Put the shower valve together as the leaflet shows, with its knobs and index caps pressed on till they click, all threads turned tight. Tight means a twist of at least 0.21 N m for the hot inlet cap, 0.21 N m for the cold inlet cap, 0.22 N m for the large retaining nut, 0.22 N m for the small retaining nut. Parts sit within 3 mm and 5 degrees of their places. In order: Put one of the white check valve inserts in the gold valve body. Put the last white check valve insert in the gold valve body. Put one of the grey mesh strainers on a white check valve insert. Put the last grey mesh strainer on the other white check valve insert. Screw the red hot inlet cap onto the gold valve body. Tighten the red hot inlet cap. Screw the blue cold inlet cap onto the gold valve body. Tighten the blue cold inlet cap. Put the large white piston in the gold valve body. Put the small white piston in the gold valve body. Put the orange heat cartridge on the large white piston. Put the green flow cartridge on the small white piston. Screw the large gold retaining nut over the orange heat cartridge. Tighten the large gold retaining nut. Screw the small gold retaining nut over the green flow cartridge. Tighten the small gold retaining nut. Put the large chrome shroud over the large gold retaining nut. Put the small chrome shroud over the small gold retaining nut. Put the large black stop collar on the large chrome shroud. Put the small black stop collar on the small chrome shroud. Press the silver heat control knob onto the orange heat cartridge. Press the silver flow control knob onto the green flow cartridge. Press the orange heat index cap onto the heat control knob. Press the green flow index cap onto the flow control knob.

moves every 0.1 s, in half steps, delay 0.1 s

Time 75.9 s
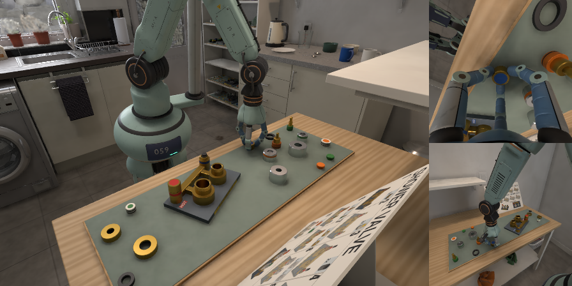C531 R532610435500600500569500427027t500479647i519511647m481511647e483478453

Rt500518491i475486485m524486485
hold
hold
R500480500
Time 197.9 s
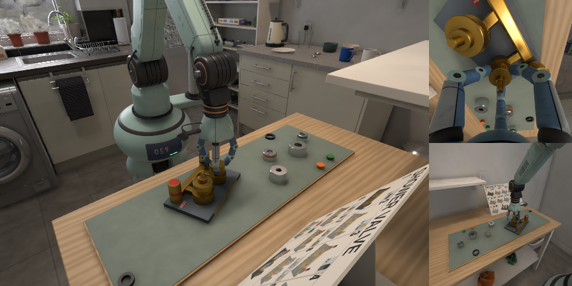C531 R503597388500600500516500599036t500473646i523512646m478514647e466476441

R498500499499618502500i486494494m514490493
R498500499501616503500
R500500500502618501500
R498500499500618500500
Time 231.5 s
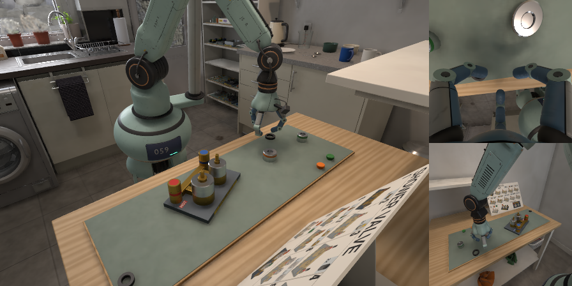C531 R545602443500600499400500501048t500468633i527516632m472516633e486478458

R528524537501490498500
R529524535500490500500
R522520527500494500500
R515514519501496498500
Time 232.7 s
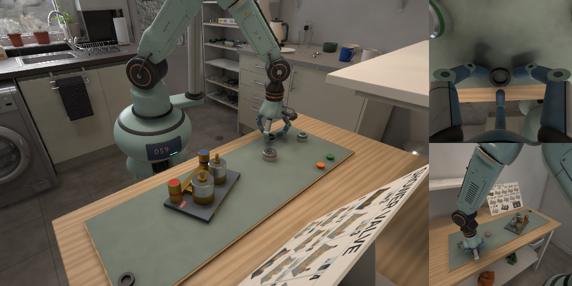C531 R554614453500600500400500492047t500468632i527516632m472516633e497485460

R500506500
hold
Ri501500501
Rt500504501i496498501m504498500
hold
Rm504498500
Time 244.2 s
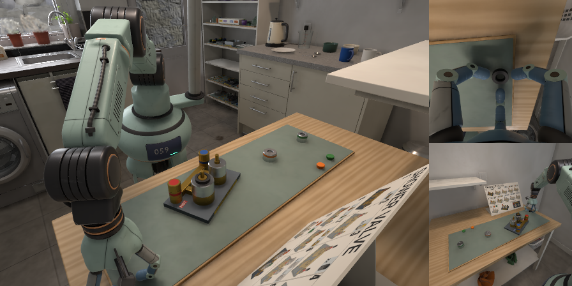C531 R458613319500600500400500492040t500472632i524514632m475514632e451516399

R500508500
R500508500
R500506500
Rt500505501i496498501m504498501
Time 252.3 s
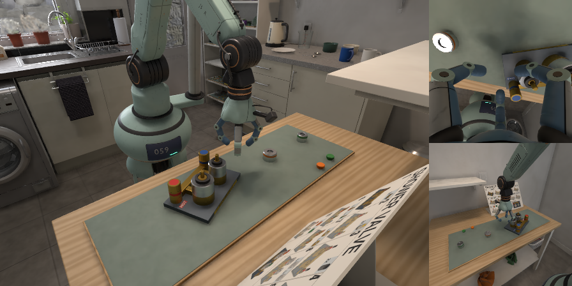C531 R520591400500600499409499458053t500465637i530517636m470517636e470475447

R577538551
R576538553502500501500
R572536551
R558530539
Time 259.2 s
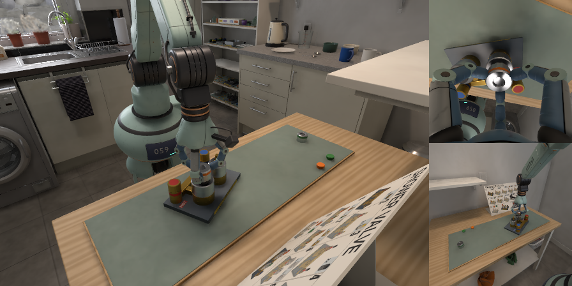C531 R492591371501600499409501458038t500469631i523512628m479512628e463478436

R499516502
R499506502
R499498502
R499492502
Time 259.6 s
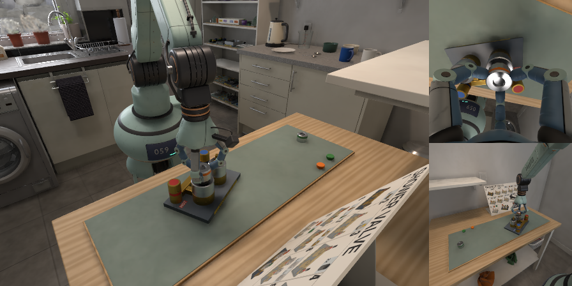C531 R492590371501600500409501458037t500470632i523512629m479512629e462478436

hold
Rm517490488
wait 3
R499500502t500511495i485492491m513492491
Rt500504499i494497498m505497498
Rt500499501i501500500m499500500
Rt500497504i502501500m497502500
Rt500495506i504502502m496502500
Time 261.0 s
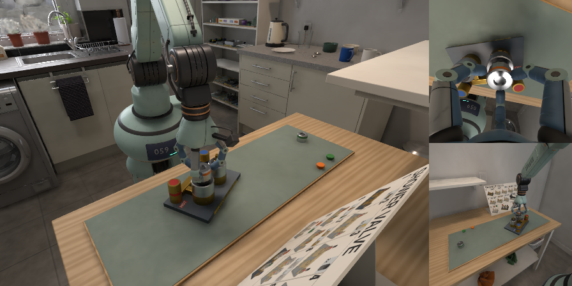C531 R492590371501600500409501458044t500466638i524513630m476514631e462478436

Ri505504504
Ri506504504
Ri507505505
hold
Ri508506505
Ri509506505
Ri509506505
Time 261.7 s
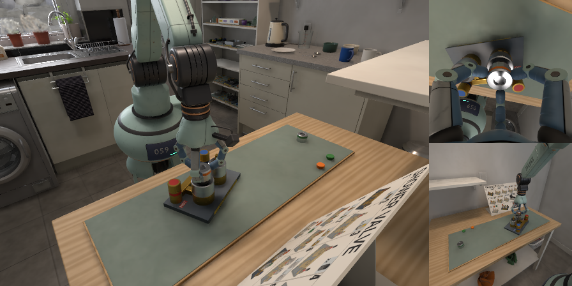C531 R492590371501600500409501458045t500468635i528515633m476514631e462478436

Ri499499499
Rt500501499i496497497
Ri495497497
R500500500t500501498
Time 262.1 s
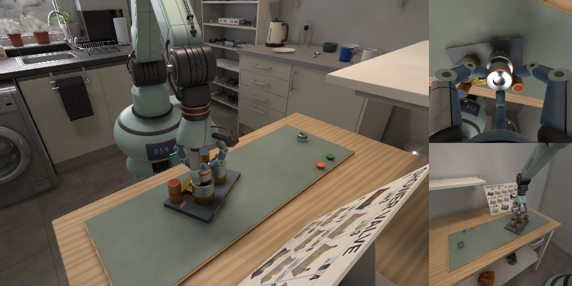C531 R492590371501600500409501458046t500468635i529516633m476514631e462478436

hold
Rt500501498i499499500
Rt500501498
hold
hold
Rt500500499
hold
Rt500499499
hold
hold
Rt500501503
hold
Rt500501503
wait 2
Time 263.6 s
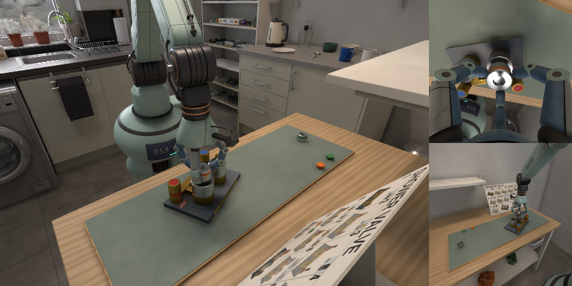C531 R492590371501600500409501458044t500468633i527515633m476514631e462478436

Rt500501500
Rt500501499
hold
Rt500501498
Rt500502497
Rt500501497
Rt500500498
hold
Rt500499500
hold
hold
Rt500500502
Rt500501503
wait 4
Rt500501499
hold
Rt500501498
Rt500502497
Rt500498500i505503506m493504508
Rt500495501
Rt500494501i504503505m493504506
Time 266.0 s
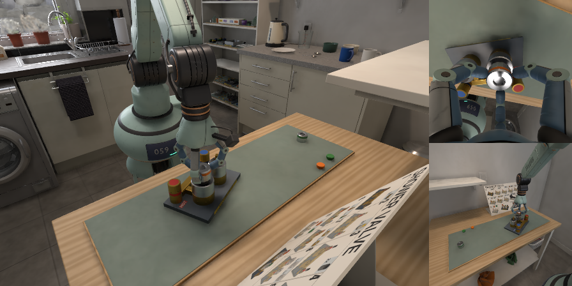C531 R492590371501600500409501458046t500468633i528515634m475515632e462478436

Rt500497503i502502502m497502502
Rt500499504
hold
hold
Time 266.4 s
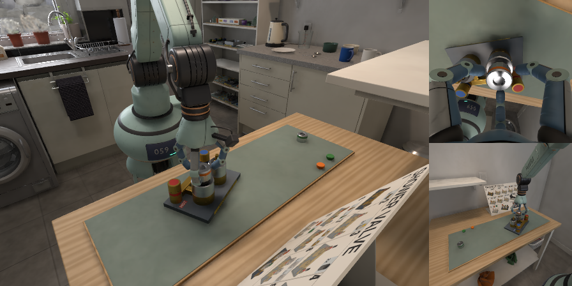C531 R492590371501600500409501458058t500463636i532518639m468519639e462478436

hold
Rt500499501
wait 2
R500476500
R504454505t500502498i496498494m504498494
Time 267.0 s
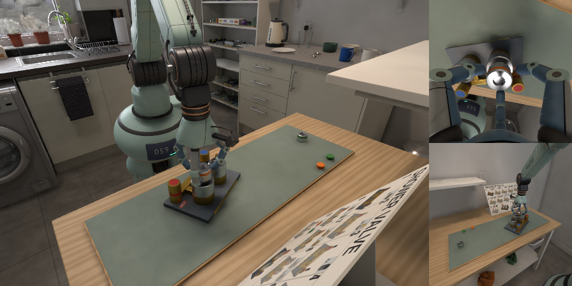C531 R492590371501600500409501458059t500462639i532519639m468519639e462478436

R528458524t500506494
R553476546t500505494i496498495m504498495
R571494559i498499498m502499498
R577508565m501499499
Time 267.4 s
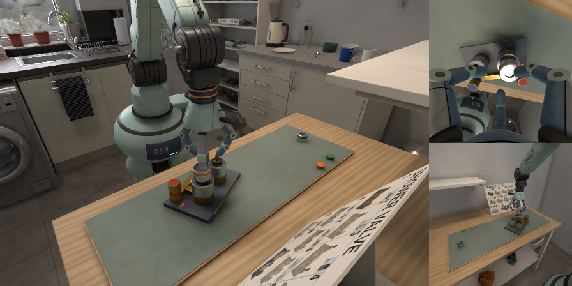C531 R498582376501600500409500458049t500467634i528516633m472517633e462475442

R578518568t500501499
R578522568t500501503i497498499m503498499
R578522568t500504501i491495496m509495496
R577522565t500501500i499500500m501500500
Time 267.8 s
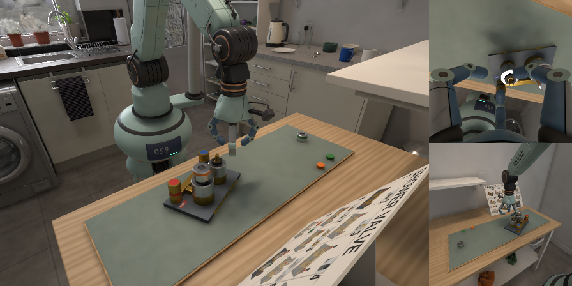C531 R515585390500600499409500458047t500468633i527516633m473516632e468474446

R578522566t500500498i502501501m498501501
R578522566
R578522568502500501500
R576522567
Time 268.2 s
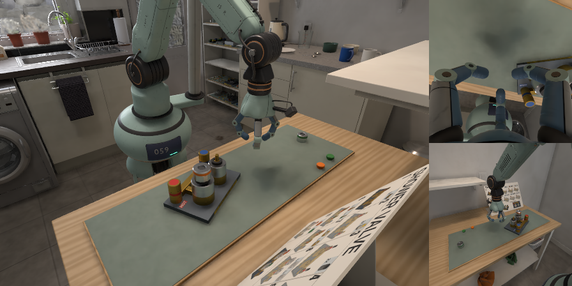C531 R533590405500600499409500458044t500469633i526515633m474515632e476477448

R577522565
R577522565
R578522566
R578522566
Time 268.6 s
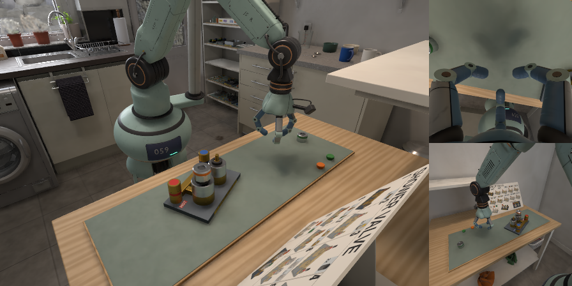C531 R550595420499600500409499458045t500469633i527515633m474515633e487481450

R576522567
R578524568
R578526566
R573526563
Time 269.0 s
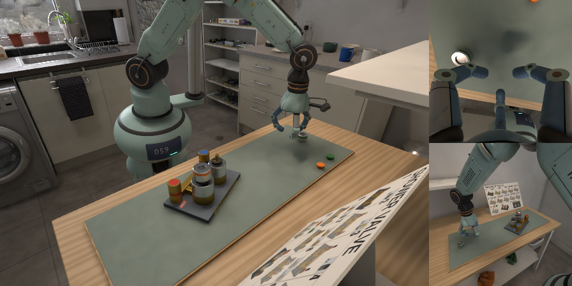C531 R567600435499600500409499458045t500469633i527515633m474515633e499488454

R556520549
R540514532
R519506515
R506502505
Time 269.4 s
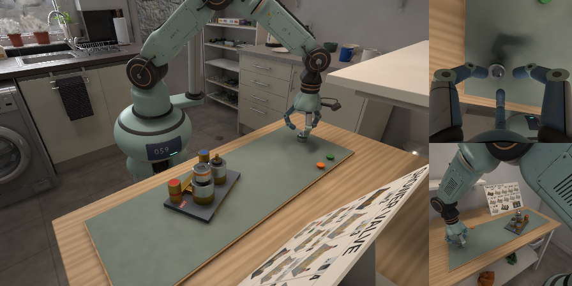C531 R580604446499600500409499459045t500469633i527515633m474515633e508496459

hold
hold
R499512497
R499526497
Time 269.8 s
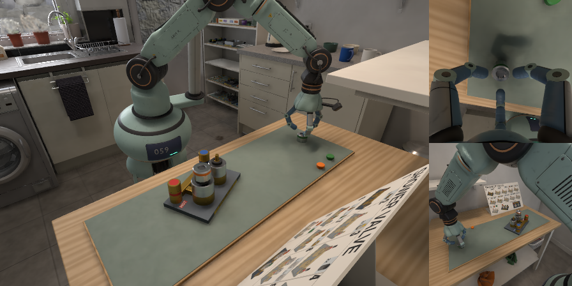C531 R581605446500600500409500458045t500469633i527515633m474515633e508496459

R500530500
R500528500
R500520500
R500512500
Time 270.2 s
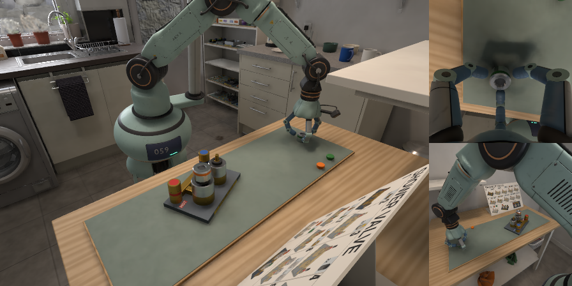C531 R581611446500600500409500458045t500469633i527515633m474515633e510499458

R500506500
hold
hold
Rt500504500i495497500m504498500
hold
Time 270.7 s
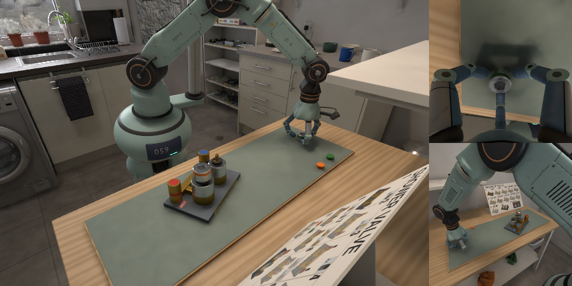C531 R581612446500600500409500458045t500469633i527515633m474515633e511499458

Rt500503500m504497500
Rt500505500i495497500m504497500
Rt500505500i495497500m504497500
Rm504498500
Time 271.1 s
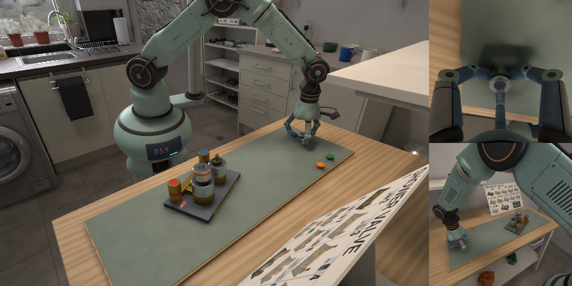C531 R581612446500600500409500458034t500474633i521512633m478512633e511499458

Rt500501499i496498498m504498498
Rt500507495i488493492m512494492
Rt500513491i481489485m519489486
Rt500515491i479488484m520489485
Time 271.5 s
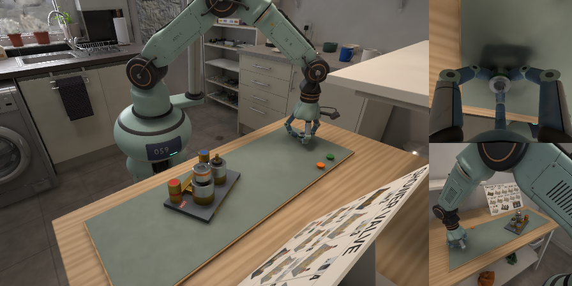C531 R581612446500600500409500458030t500476632i519511632m480511632e511499458

Ri480488485
Rt500513493i482489487m517490488
Rt500512493i483490488m516491489
hold
hold
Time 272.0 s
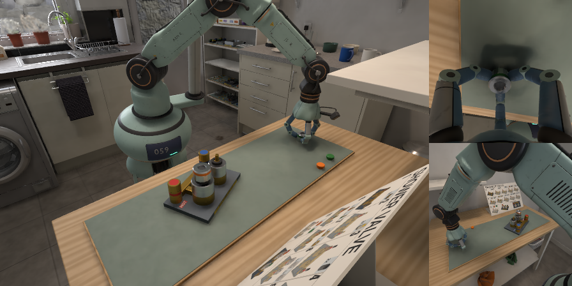C531 R581612446500600500409500458030t500476632i519511632m480511631e511499458

R496480498t500509495i486491491m514492492
R489460492
R459460470500498500500
R428468447
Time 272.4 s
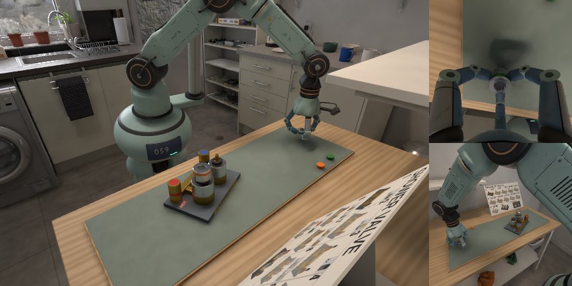C531 R579607445500600500409500458030t500476632i519511632m480511632e509497458

R416470436500498500500
R417470439t500511494i485491489m514492491
R419470440t500512493i483490488m516491489
R419470440499498502500t500514492i481488486m518490488
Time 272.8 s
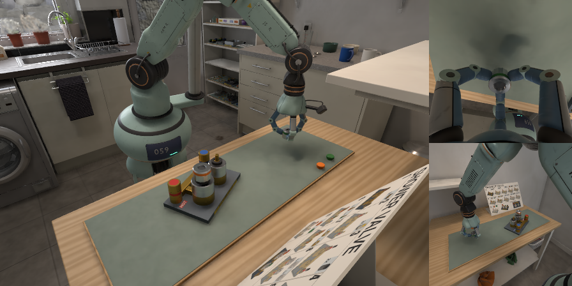C531 R563601433501600500410501457030t500476632i519511632m480511632e496486453

R419470440i481488485m519489487
R419470440502498501500
R419470440502498501500
R419472440499498502500
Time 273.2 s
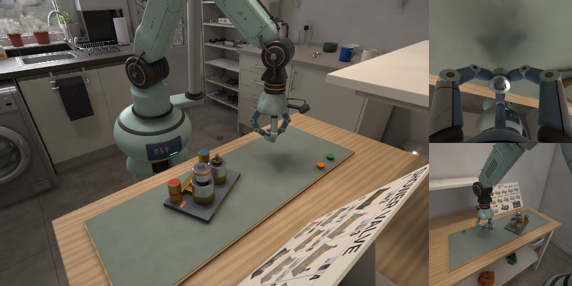C531 R543594418501600501410501455030t500476632i519511632m480511632e483479450

R419472440
R419474440499498502500
R419476440499496502500
R419476440
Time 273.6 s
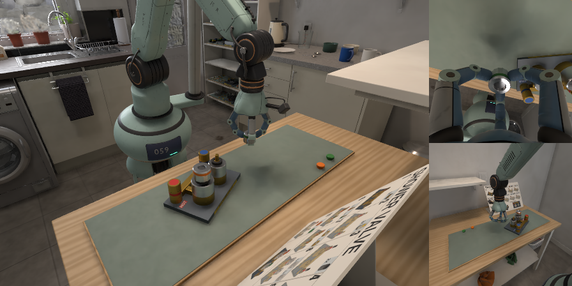C531 R524588404501600500411501454030t500476632i519511632m480511632e472474450

R419478440499498502500
R421484441
R436494451
R457504466499498502500
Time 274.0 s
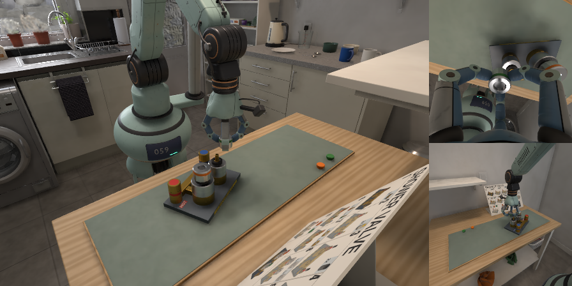C531 R508584393501600500412501453030t500476632i519511632m480511632e464472449

R479506484
Rt500511494i485490489m514492491
Rt500510494i486491490m513492492
hold
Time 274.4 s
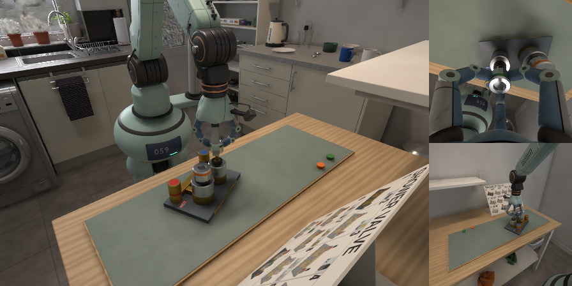C531 R502585388500600500412500452030t500476632i519511632m480511632e462472447

hold
R500506500
R500514500
R500516500
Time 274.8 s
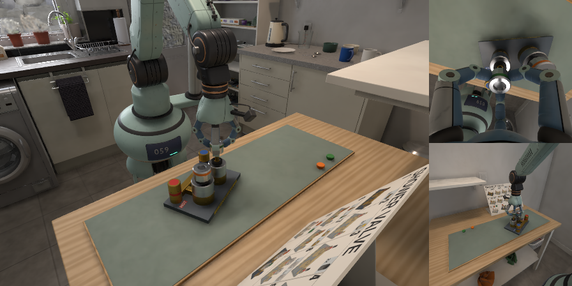C531 R502585388500600500412500452030t500476632i519511632m480511632e463472447

R501514498
R500514500
R500516500
R500518500
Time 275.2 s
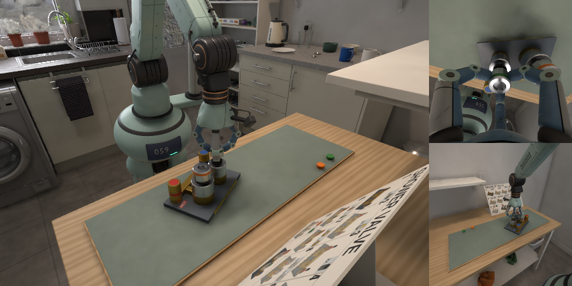C531 R502589388500600500412500452030t500476632i519511632m480511632e464473445

R500516500
R500514500
R499514502
R499514502i486490490
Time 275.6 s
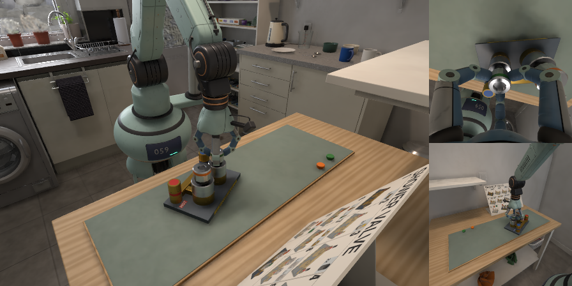C531 R502592388500600500412500452030t500476631i519511632m480511632e465474444

R502520501t500512494i484489489m516491490
R502524501t500514493i482488487m517490489
R502526501i480489487m519490487
R502526501
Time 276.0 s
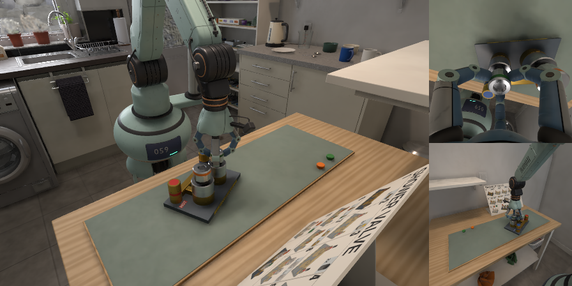C531 R502593388501600499412500452030t500476630i519511631m480511630e465475443

R500524500
R500514500
R500504500
R500496500
R500490500
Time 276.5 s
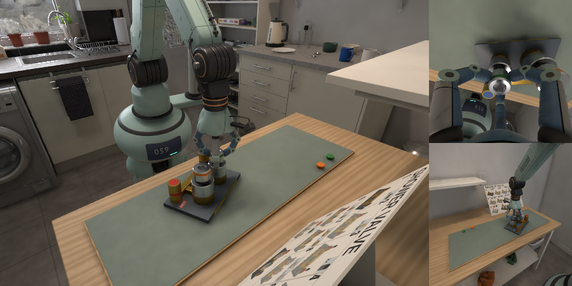C531 R503593388500600500412500452030t500476631i519511631m480511631e465475444

R500490500
Rt500514491i480488484
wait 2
R500496500
R500498500t500511494i484491489m515492490
R500500500t500504498i494497497m506497497
Rt500499500i501500500m499500500
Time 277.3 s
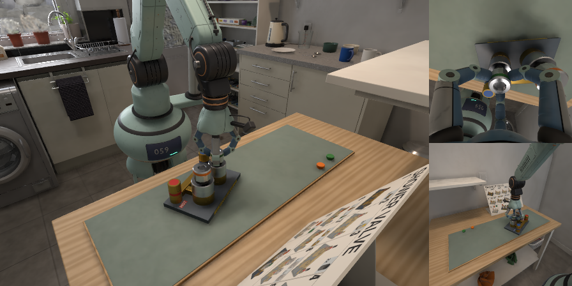C531 R502592388500600500412500452030t500476632i519511632m480511632e465474444

Rt500497500i503501500m497502500
Rt500495500i504502500m496502500
Rt500494500i506504500m495503500
Rt500497500i505503500
Ri503502500
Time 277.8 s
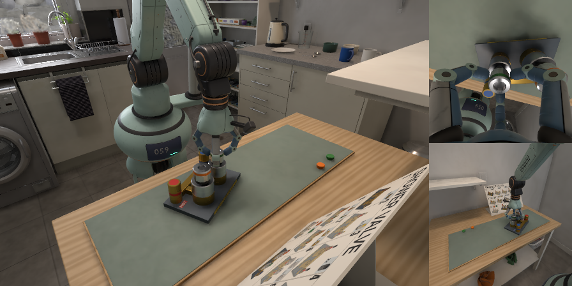C531 R503592388500600500412500452041t500470632i524514633m476514632e465474444

hold
hold
R500476500
R506452501t500503501i496497500m504498501
R536454510500502500500
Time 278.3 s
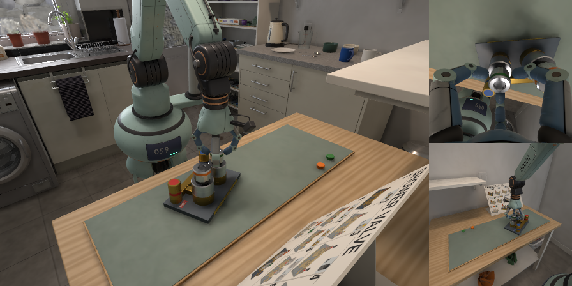C531 R503590388500600500412500452044t500470632i526515633m474515632e464474445

R569474515500504500500m504498500
R590500518500504500500t500503499i498499499m503499499
R598522520501506498500t500507497i493496496m507496496
R598532520499506497500t500501499i497499499m503499499
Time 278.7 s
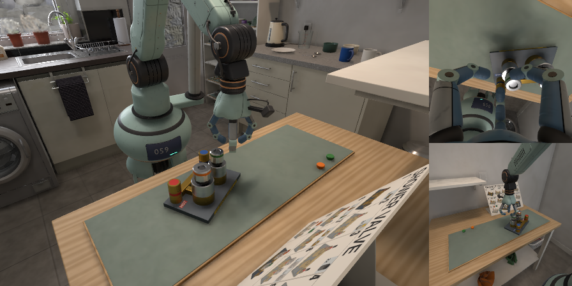C531 R515584391500600500411500454036t500473633i522512633m478513633e468474446

R598534520499504497500t500503498i493496497m507496497
R597534521499504497500t500498502i503502502m497502502
R600536520499506497500
R598536520497506496500
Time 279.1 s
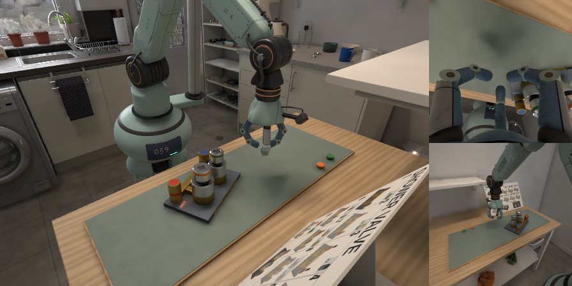C531 R537591395501600499410500457026t500476631i517510630m483510630e480482442

R598538520
R597536521499504497500
R600536520499506497500
R598538520499506497500
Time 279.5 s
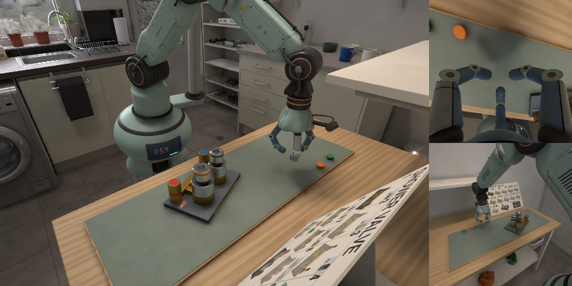C531 R559599400501600498408501461033t500475633i521512632m479512632e494492440

R594538519499504497500
R574530514498504499500
R552522509
R525512504
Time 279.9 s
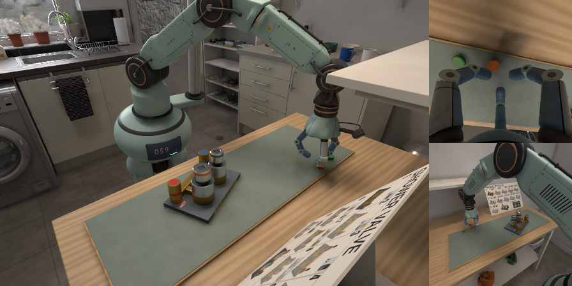C531 R579607404501600498407500464033t500475633i521512632m479512632e508506441

hold
hold
hold
R501514498504500500500
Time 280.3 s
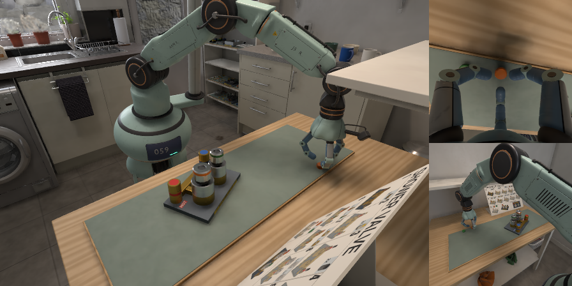C531 R582608404502600497406501465033t500475633i521512632m479512632e510509441

R501528498505500503500
R499526497504500502500
R500514500502500501500
R499506502
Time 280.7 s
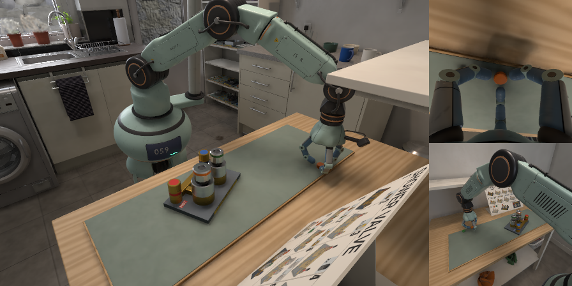C531 R582612404501600500406501465033t500475633i521512632m479512632e511512439

hold
R500500500
Rt500506500i496498500m504498500
hold
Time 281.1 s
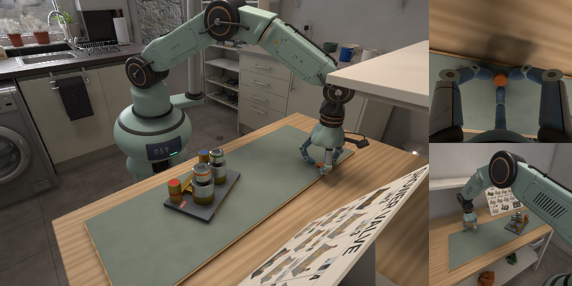C531 R582613404501600500406501465033t500475633i521512632m479512632e511513439

Rt500506500i496498500m504497500
Rt500504500i496498500m504497500
Rt500503500i496498500m504497500
Rt500503500i496498500m504498500
